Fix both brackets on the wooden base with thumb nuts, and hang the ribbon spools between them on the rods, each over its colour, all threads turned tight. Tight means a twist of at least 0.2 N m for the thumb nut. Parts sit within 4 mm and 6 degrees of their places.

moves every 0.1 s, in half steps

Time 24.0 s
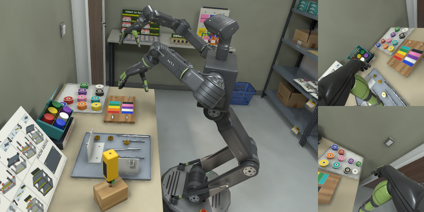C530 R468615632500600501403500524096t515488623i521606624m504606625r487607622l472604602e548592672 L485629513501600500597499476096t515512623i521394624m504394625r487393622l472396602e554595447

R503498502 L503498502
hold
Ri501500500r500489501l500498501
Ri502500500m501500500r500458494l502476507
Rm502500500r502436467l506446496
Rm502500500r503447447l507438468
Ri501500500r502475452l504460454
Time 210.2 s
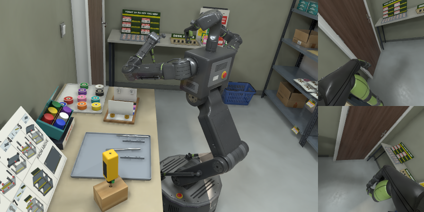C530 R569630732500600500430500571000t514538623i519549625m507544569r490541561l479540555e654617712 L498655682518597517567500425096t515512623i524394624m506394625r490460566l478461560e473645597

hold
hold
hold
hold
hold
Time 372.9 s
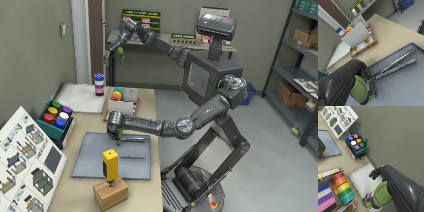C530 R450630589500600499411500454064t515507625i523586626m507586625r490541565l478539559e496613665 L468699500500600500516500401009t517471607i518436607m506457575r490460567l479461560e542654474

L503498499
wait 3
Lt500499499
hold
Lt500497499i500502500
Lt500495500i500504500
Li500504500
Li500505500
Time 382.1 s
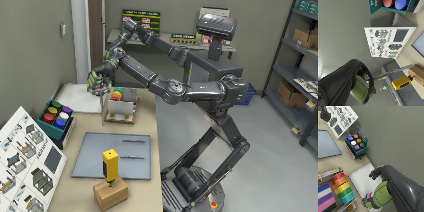C530 R450630588500600500411500454064t515507625i523586626m507586625r490541565l478539559e496612665 L455617468533537413594500535000t517464606i519445609m506455563r490457556l478458551e528619490

B499495493
B498486482
B496476469
L501496513498500499500 B494466457
B492458447
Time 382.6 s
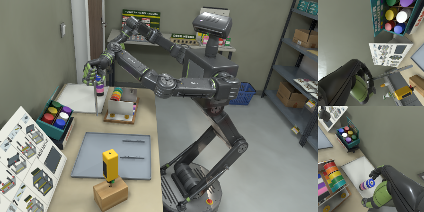C530 R450630614500600500407500464064t515507625i523586626m507586625r490541565l478539559e503613682 L442618493524537410597499525000t517464606i519445609m506455563r490457556l478458551e519619504

B491453439
B490449434
B489447431
B489447431
B489448432
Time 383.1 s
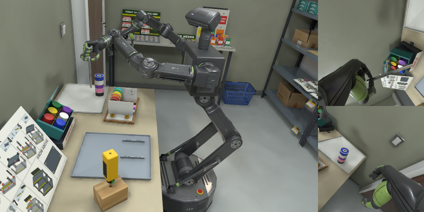C530 R460630676500600499401500488064t515507625i523586626m507586625r490541565l478539559e527613726 L422617561500536407600499500000t517464606i519445609m506455563r490457556l478458551e500619550

B490452437
B492457444
B494464453
B495472464
B497482476
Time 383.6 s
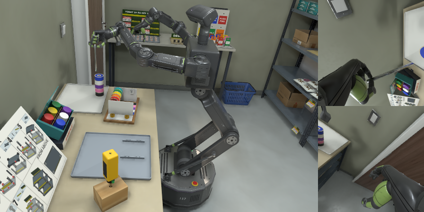C530 R477630717500600499400500506064t515507625i523586626m507586625r490541565l478539559e554612756 L419617611484536408598499482000t517464606i519445609m506455563r490457556l478458551e493619589

B499492489
L501498491
hold
hold
hold
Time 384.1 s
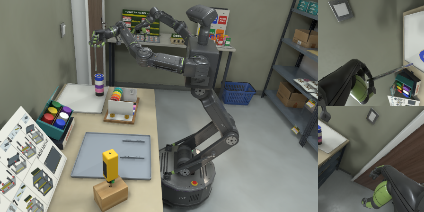C530 R477630717500600500400500507064t515507625i523586626m507586625r490541565l478539559e557612759 L418618612483537409598499481000t517464606i519445609m506455563r490457556l478458551e492619593

hold
hold
hold
hold
hold
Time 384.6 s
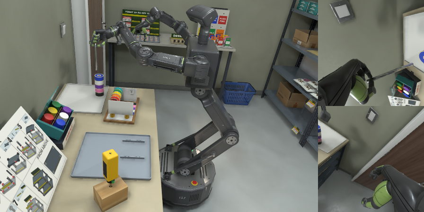C530 R477630718500600499400500507064t515507625i523586626m507586625r490541565l478539559e557612759 L418617613483536408598500481000t517464606i519445609m506455563r490457556l478458551e492619593

L508494498
L514494500e500492493
L517512499e497498486
L518532498e498514482
L514536497502500501500e497518486
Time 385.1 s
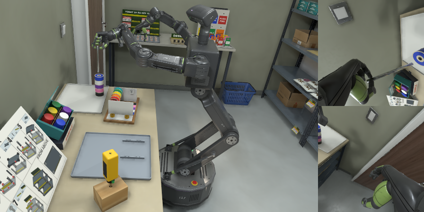C530 R478631718500600499400500507064t515507625i523586626m507586625r490541565l478539559e557613759 L422622613482536409598500481000t517464606i519445609m506455563r490457556l478458551e492620590

L509526497e497508493
L506512499500500500500e500498496
Le502498501
hold
hold
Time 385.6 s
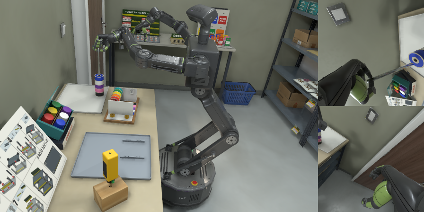C530 R478630718500600499400500507064t515507625i523586626m507586625r490541565l478539559e557612759 L422624613482536409598500481000t517464606i519445609m506455563r490457556l478458551e491621588

Lt501493496l501501501
hold
hold
Ll501501501
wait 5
L504498498504500500500
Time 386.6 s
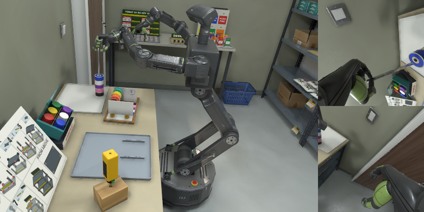C530 R477630718500600499400500507064t515507625i523586626m507586625r490541565l478539559e557612759 L422624613482536409598500481000t518464606i519445609m506455563r490456556l479460552e491621588

L503498499509500501500
L503500499509500501500e500492500
L503498499507500500500
L504496498504500500500
L502496497
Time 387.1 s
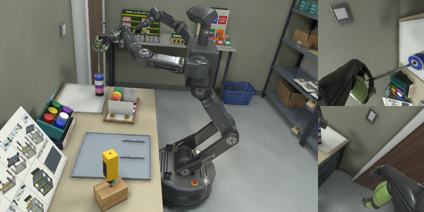C530 R478630718500600499400500507064t515507625i523586626m507586625r490541565l478539559e557613759 L422625614482542411598502481000t518464606i519445609m506455563r490456556l479460552e491620588

hold
hold
hold
hold
hold
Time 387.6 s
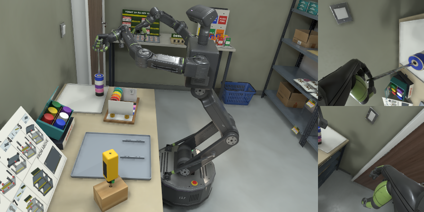C530 R477630718500600499400500507064t515507625i523586626m507586625r490541565l478539559e557613759 L422625614482542411598502481000t518464606i519445609m506455563r490456556l479460552e491620588

L504500498e500494504
L503502499e501490503
L501504498e501488498
L502504497500500500500
L502504497
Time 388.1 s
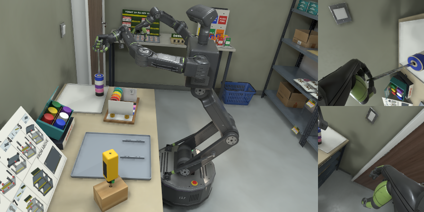C530 R477630718500600499400500507064t515507625i523586626m507586625r490541565l478539559e557612759 L422626614482542411598502481000t518464606i519445609m506455563r490456556l479460552e491618587

L504506498e501496498
L504504498e501492498
L502502497e501492503
L502506497e500496504
L502504497
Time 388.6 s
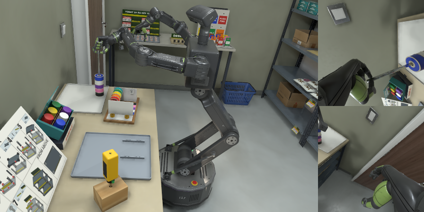C530 R478630718500600499400500507064t515507625i523586626m507586625r490541565l478539559e557613759 L422628614482541411598501481000t518464606i519445609m506455563r490456556l479460552e491616586

L502506497
L502510497
L504508498
L504508498
L502508497
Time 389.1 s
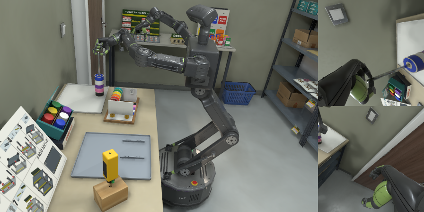C530 R477630718500600499400500507064t515507625i523586626m507586625r490541565l478539559e557612759 L422631614482542411598501481000t518464606i519445609m506455563r490456556l479460552e491618586

L502510497
L502510497
L502510497
L502508497
L502508497
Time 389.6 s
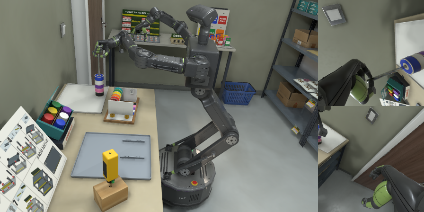C530 R477630718500600499400500507064t515507625i523586626m507586625r490541565l478539559e557612759 L422634614482542411598501481000t518464606i519445609m506455563r490456556l479460552e491620585

L502508497
L501508498
L501508498
L504508498
L504510498
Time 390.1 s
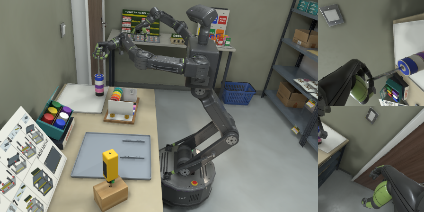C530 R477630718500600499400500507064t515507625i523586626m507586625r490541565l478539559e557612759 L422637614482542411598501481000t518464606i519445609m506455563r490456556l479460552e491622585

L502510497
L502508497
L502508497
L504508498
L503508499
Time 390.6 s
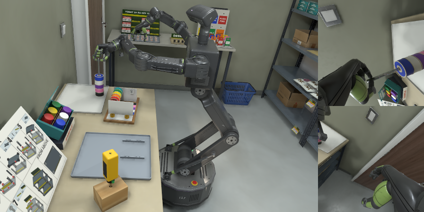C530 R477630718500600499400500507064t515507625i523586626m507586625r490541565l478539559e557612759 L422640614482542411598501481000t518464606i519445609m506455563r490456556l479460552e491623585

L501508498
L502510497
L502510497
L502508497
L502508497
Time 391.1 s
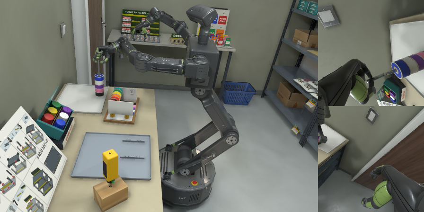C530 R477630718500600499400500507064t515507625i523586626m507586625r490541565l478539559e557612759 L422643613482542411598501481000t518464606i519445609m506455563r490456556l479460552e491625585

L504508498
L503508499
L501508498
L502510497
L502510497
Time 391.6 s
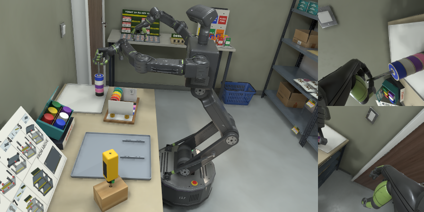C530 R478630718500600499400500507064t515507625i523586626m507586625r490541565l478539559e557612759 L422646614482542411598501481000t518464606i519445609m506455563r490456556l479460552e491627585

L502508497
L504508498
L504508498
L502508497
L502508497
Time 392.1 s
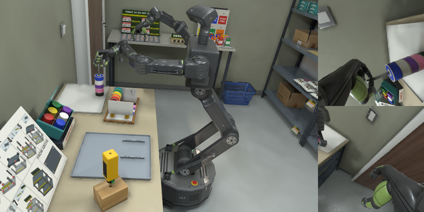C530 R478630718500600499400500507064t515507625i523586626m507586625r490541565l478539559e557612759 L422649613482542411598501481000t518464606i519445609m506455563r490456556l479460552e491629585

L502510497
L504510498
L502508497
L501508498
L501508498
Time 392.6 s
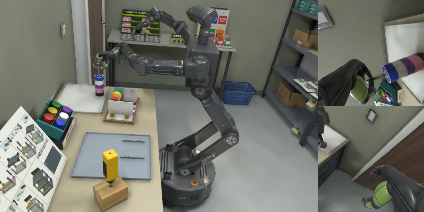C530 R478630718500600499400500507064t515507625i523586626m507586625r490541565l478539559e557612759 L422652613482542411598501481000t518464606i519445609m506455563r490456556l479460552e491631584

L503508499
L504508498
L502508497
L502508497
L502510497
